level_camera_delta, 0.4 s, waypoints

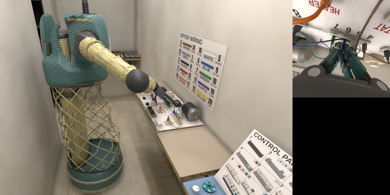R 210 674 1306, 69 70 18, -26 0 97, 7. Base. Camera 1589, 2 45 90, 100 -3 0

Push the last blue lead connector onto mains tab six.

R499515500500500501499 B500500500
